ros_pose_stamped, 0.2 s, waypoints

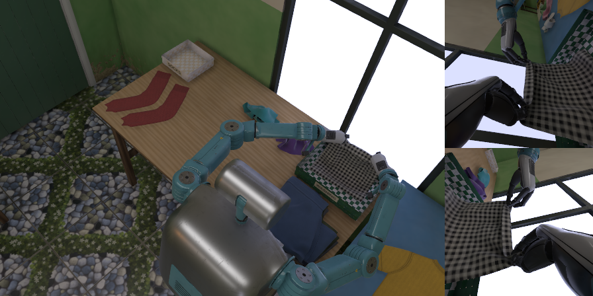R 770 -175 199, 66 2 -75, 39 84 37, 0, tips 15 44 122, 22 55 125, 4 53 124. L 754 14 198, 66 2 -75, -42 84 -35, 0, tips 16 -42 123, 22 -55 125, 4 -56 125. Base. Camera -335 -300 1538, 43 38 -82, 70 -72 3
right_pose: {position: {x: 0.7701, y: -0.1752, z: 0.1991}, orientation: {x: 0.260, y: 0.899, z: 0.109, w: 0.335}}
right_gripper: {position: 0.0000}
right_thumb: {thumb_x: 0.0153, thumb_y: 0.0444, thumb_z: 0.1222}
right_index: {index_x: 0.0216, index_y: 0.0550, index_z: 0.1252}
right_middle: {middle_x: 0.0040, middle_y: 0.0534, middle_z: 0.1237}
left_pose: {position: {x: 0.7535, y: 0.0141, z: 0.1984}, orientation: {x: -0.270, y: 0.896, z: -0.094, w: 0.339}}
left_gripper: {position: 0.0000}
left_thumb: {thumb_x: 0.0164, thumb_y: -0.0415, thumb_z: 0.1228}
left_index: {index_x: 0.0219, index_y: -0.0555, index_z: 0.1255}
left_middle: {middle_x: 0.0041, middle_y: -0.0557, middle_z: 0.1248}
base: {forward: 0.0000, left: 0.0000, turn_left: 0.000}

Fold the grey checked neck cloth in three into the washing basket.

right_pose: {position: {x: 0.7840, y: -0.1749, z: 0.1884}, orientation: {x: 0.259, y: 0.896, z: 0.111, w: 0.342}}
right_thumb: {thumb_x: 0.0170, thumb_y: 0.0586, thumb_z: 0.1161}
right_index: {index_x: 0.0197, index_y: 0.0421, index_z: 0.1200}
right_middle: {middle_x: 0.0043, middle_y: 0.0495, middle_z: 0.1218}
left_pose: {position: {x: 0.7678, y: 0.0152, z: 0.1874}, orientation: {x: -0.268, y: 0.894, z: -0.093, w: 0.347}}
left_thumb: {thumb_x: 0.0172, thumb_y: -0.0571, thumb_z: 0.1164}
left_index: {index_x: 0.0203, index_y: -0.0423, index_z: 0.1201}
left_middle: {middle_x: 0.0044, middle_y: -0.0498, middle_z: 0.1218}
